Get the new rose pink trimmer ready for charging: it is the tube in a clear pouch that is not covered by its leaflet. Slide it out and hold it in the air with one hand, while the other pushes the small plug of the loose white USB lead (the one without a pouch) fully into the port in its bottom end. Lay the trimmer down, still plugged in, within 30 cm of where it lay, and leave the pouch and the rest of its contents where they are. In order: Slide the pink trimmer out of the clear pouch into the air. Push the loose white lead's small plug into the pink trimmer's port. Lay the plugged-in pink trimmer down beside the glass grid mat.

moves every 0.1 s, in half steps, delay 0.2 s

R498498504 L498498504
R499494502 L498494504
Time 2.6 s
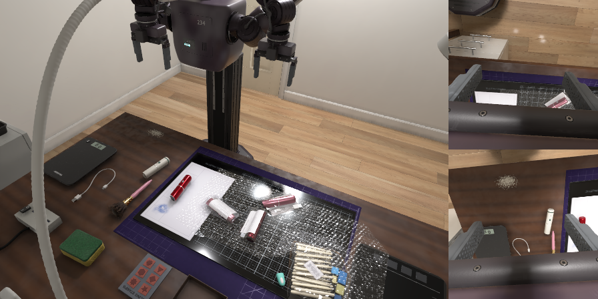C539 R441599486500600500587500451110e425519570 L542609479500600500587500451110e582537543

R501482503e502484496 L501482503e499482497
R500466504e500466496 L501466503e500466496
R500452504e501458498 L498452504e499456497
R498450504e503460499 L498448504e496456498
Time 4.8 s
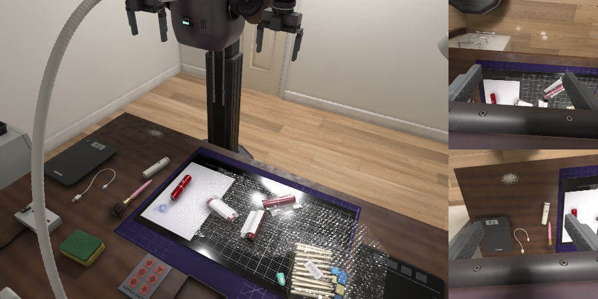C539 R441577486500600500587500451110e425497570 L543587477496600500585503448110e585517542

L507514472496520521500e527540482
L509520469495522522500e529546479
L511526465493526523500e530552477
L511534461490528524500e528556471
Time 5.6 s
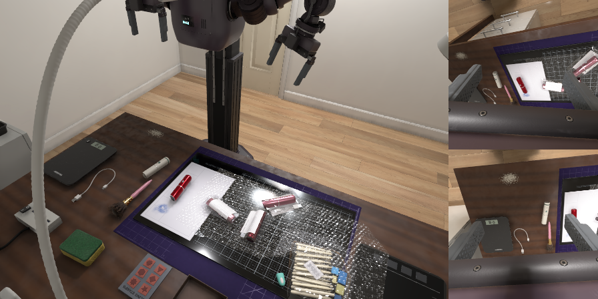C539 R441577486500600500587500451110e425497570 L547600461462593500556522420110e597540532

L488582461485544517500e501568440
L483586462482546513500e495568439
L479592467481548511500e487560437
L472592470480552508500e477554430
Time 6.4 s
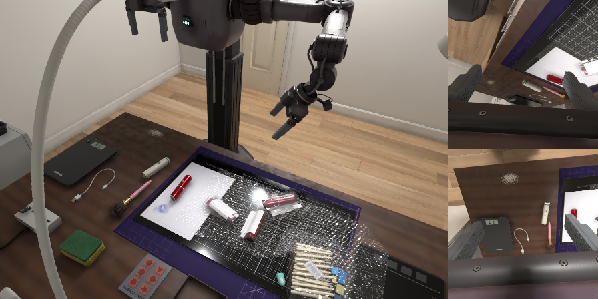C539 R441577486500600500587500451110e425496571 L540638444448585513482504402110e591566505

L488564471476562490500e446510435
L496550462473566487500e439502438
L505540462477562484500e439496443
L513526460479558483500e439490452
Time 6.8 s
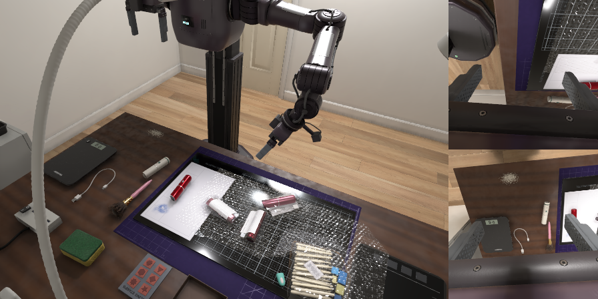C539 R441577486500600500587500451110e425496571 L536653438459589519445492417110e583569494

L521512454478558482500e446482457
L524500452480554481500e446482461
L527488451481548479500e447480467
Re502502492 L527480451484544479500e451480473
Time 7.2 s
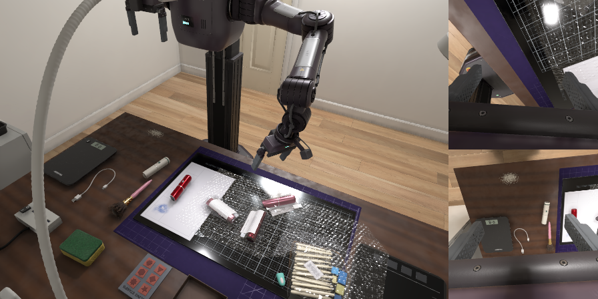C539 R441577486500600500587500451110e425496571 L540660427482597517410491458110e568565481

L526476453488540480500e454480475
L524470456488534483500e460482482
L521468463489528486500
L519472471491522487500
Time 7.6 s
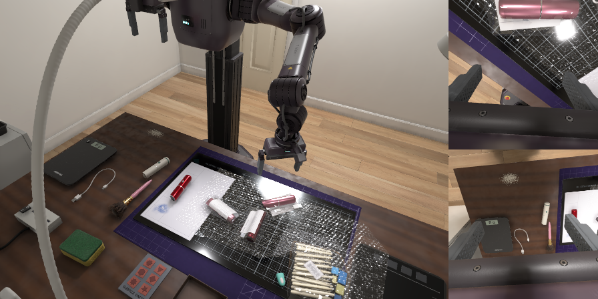C539 R441577486500600500587500451110e425497571 L546655415502600510401503490110e560560477

L513478479494516490500
L508484488496508494500
hold
hold
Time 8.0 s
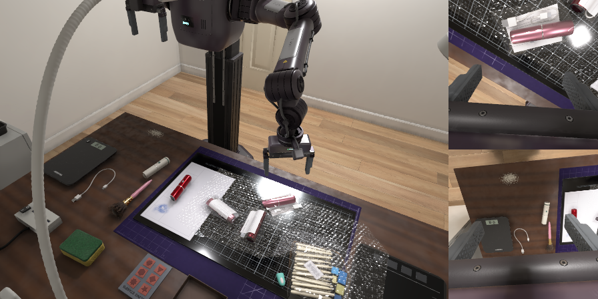C539 R441577486500600500587500451110e425497571 L550650409511599503401511504110e557558476

L500498504500500500500
hold
L498500504500500500465
L499510502
L500522500
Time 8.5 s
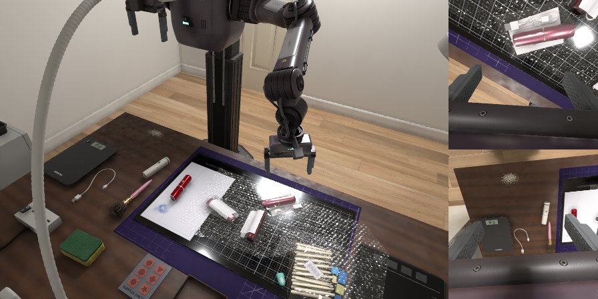C539 R441577486500600500587500451110e425497571 L550650408512599503401512505110e557558475

L499534497
L500544496
L500548496498502499500
L499546497
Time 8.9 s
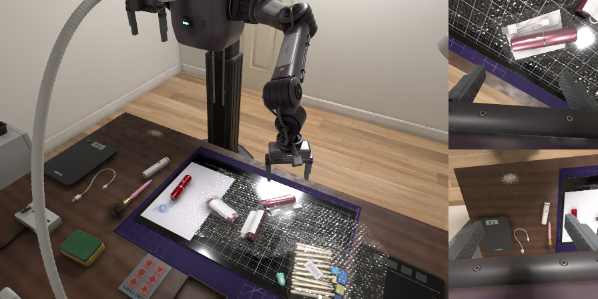C539 R441577486500600500587500451110e425497571 L550658407512599503401512505086e553562474

L499536497
L500522500
L499510502
hold
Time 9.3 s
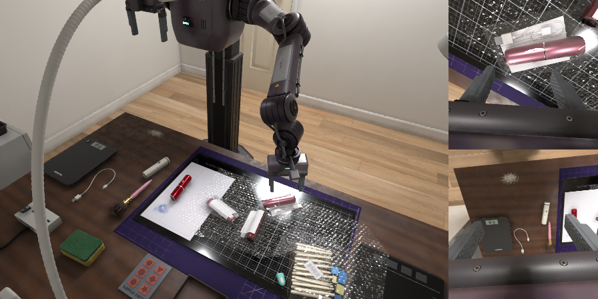C539 R441577486500600500587500451110e425497571 L550666405512599503401512506075e550567473

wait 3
L500496504
L499494506
L498494508
hold
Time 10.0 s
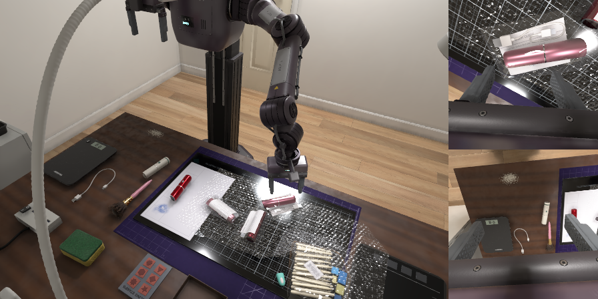C539 R441577486500600500587500451110e425497571 L550667405512599503401512506075e550567473

L500496504
hold
hold
L500502504501500498500
L500508504
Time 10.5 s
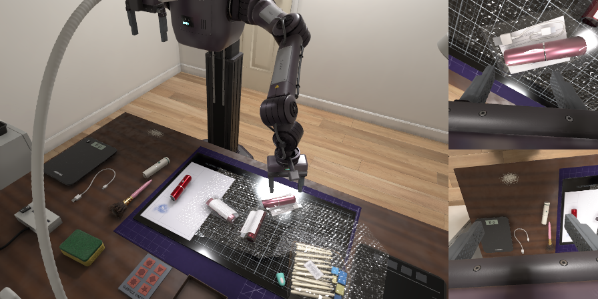C539 R441577486500600500587500451110e425497571 L550666406512599503401512506075e550567473

L499516506499500497500
L500522504498500495500
L498520504
L498516504e482524495
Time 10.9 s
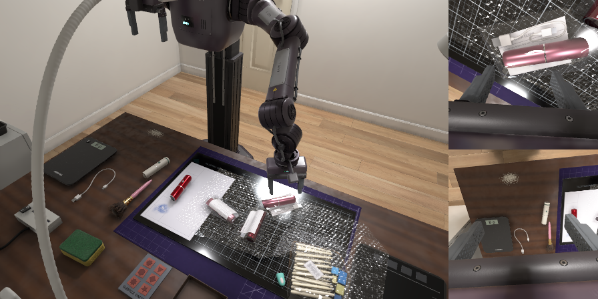C539 R441577486500600500587500451110e425497571 L550669406514599503401514506075e548570472

L500510504e487526498
L502506505
L502504505
hold
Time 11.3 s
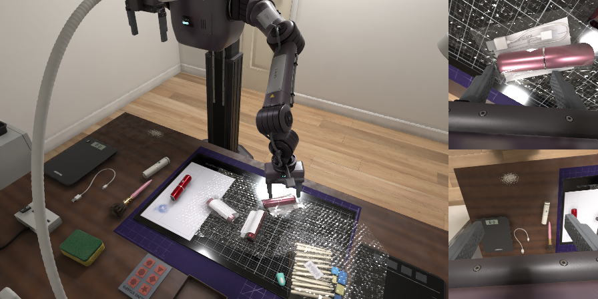C539 R441577486500600500587500451110e425496571 L550673406515599503401515506075e547573472

L500500504
hold
L500500504501500498490
L495502506501500498490
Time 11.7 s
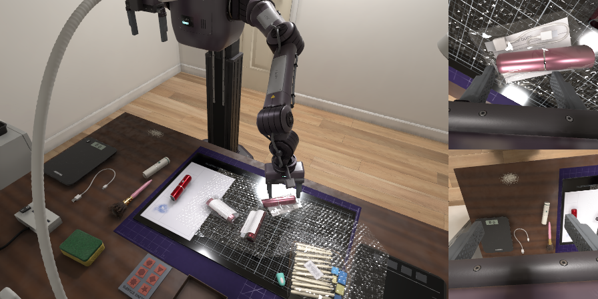C539 R441577486500600500587500451110e425496571 L550673406515599502401515506075e547573472

L487504507500500500490
L486506506
L493504505501500498490
R499500502 L497502505501500498490
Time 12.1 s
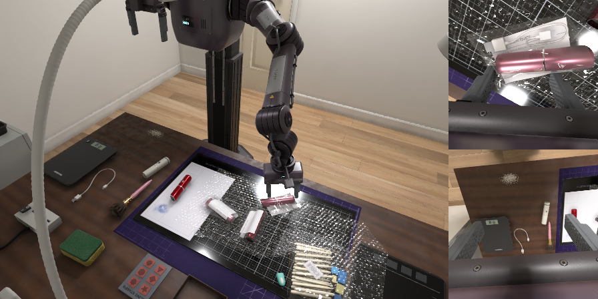C539 R441577486500600500587500451110e425496571 L549674406514599502401514506066e546573472

L498504504501500498490
L498504504499500497490
hold
L499502506500500500503
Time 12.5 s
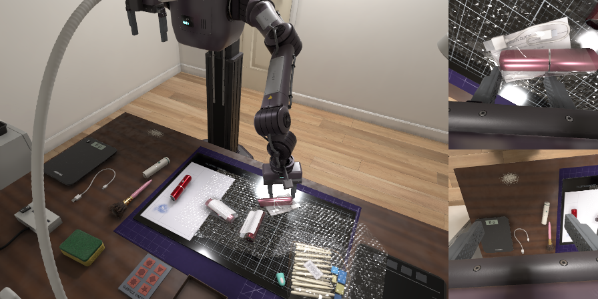C539 R441577486500600500587500451110e425496570 L548674406515599503401515506056e545574472

hold
hold
hold
hold
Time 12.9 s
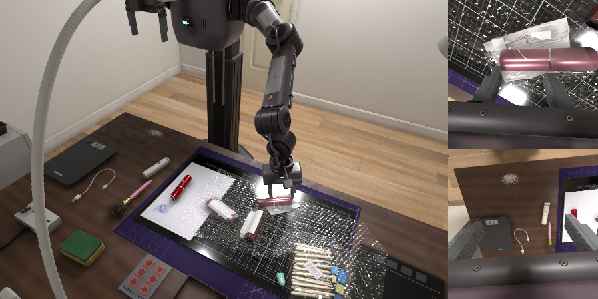C539 R441577486500600500587500451110e425496570 L548674406514599503401514505056e546574472

hold
hold
hold
hold
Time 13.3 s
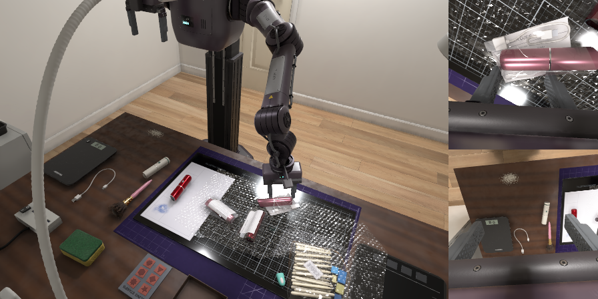C539 R441577486500600500587500451110e425496571 L548674406514599502401514505058e546573472

hold
hold
L492508503501510498490
L485512499501518498490
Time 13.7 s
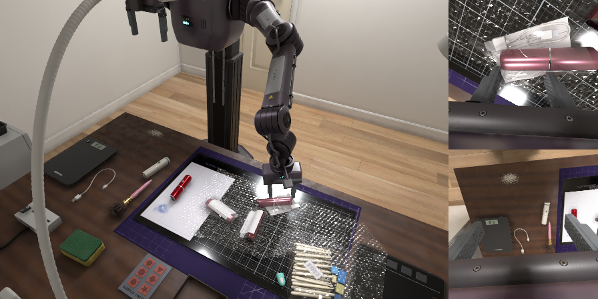C539 R441577486500600500587500451110e425496571 L548674406514599502401514505058e546573472

L486512502501512498490
hold
hold
L502512505500502496490
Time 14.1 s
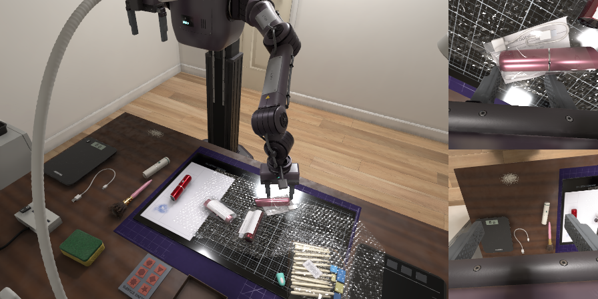C539 R441577486500600500587500451110e425496570 L546674405514599501402514513052e544574472

L502512505500502496490
hold
L500510504
hold
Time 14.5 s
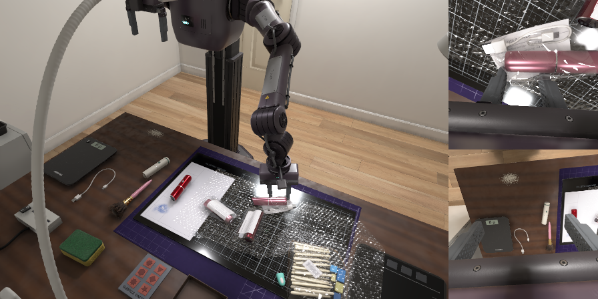C539 R441577486500600500587500451110e425497570 L546674405515599501402514513042e544574472

hold
hold
L499498502500500500500
hold
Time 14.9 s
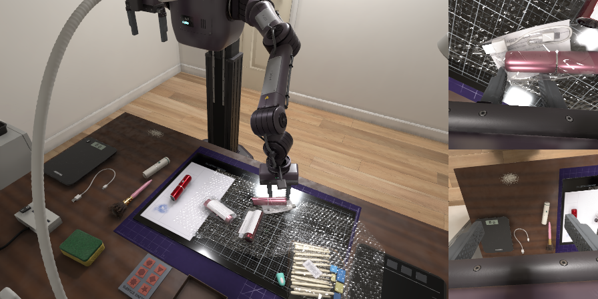C539 R441577486500600500587500451110e425497570 L546674405515599501402514513042e544574471

hold
hold
hold
hold
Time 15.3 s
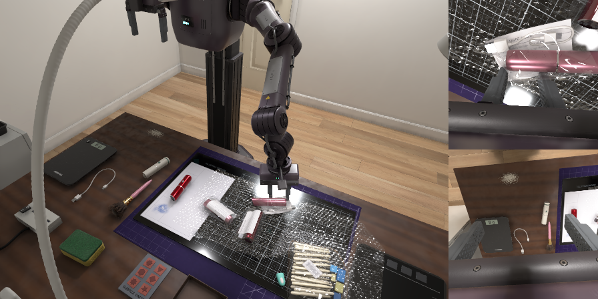C539 R441577486500600500587500451110e425496571 L546674404514599501402514513040e545573471

L500492504500500500503
L500480504
L500466504
L499458506
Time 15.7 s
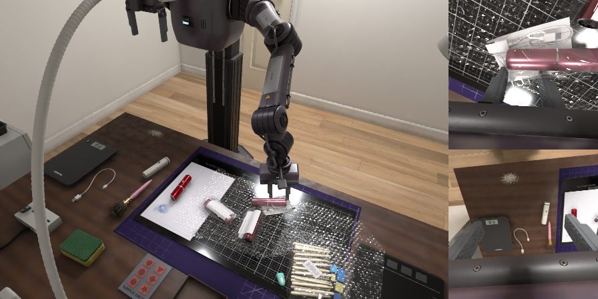C539 R441577486500600500587500451110e425496571 L546673405514599502402514513040e545573472

L499464506500500500503
L500472504
hold
hold
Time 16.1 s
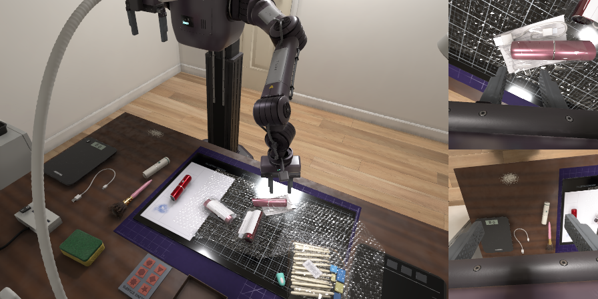C539 R441577486500600500587500451110e425496571 L546666405514599501402514513043e548569472

L499498506
hold
L500496504
hold
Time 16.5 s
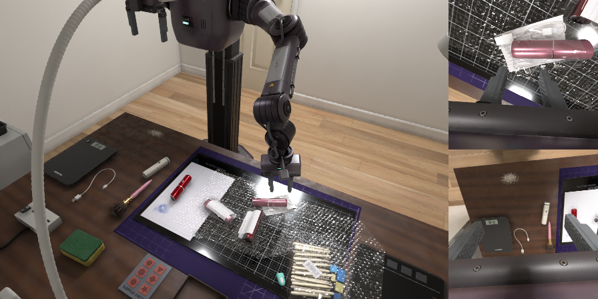C539 R441577486500600500587500451110e425496571 L546665405514599502402514513043e548568472

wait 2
L493500501499504502540
L487504498500510504540
L484508496501514507540
L482512495501514512540
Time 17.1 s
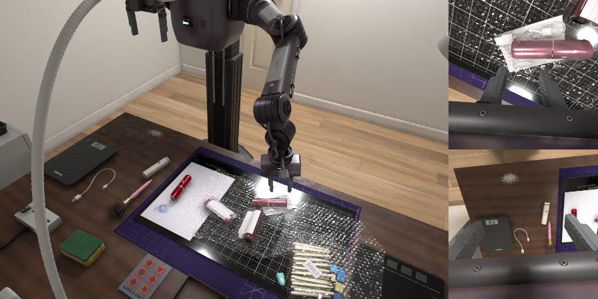C539 R441577486500600500587500451110e425496571 L545665404513599501402513515043e548568472

L487518498502510514536
L495522502503504513500
L500524504502500510500
L500522504500500509500
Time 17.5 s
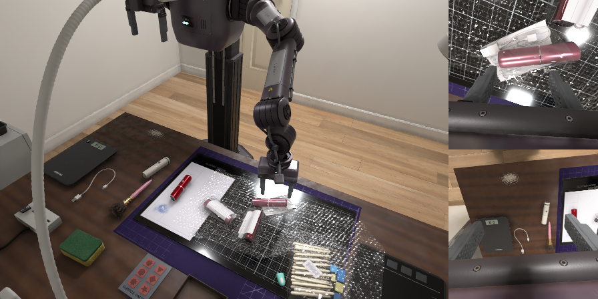C539 R441577486500600500587500451110e425496571 L542668403506600502403505524077e546571472

L499518506498500499500
L499514506496500489500
L497510505497500487500
L497508505498500490500
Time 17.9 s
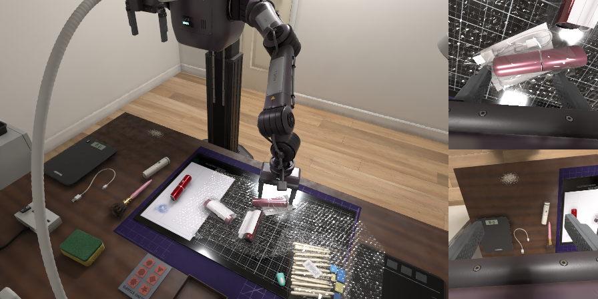C539 R441577486500600500587500451110e425496571 L543674403503600502403502524084e544575471

L499508506
hold
hold
hold
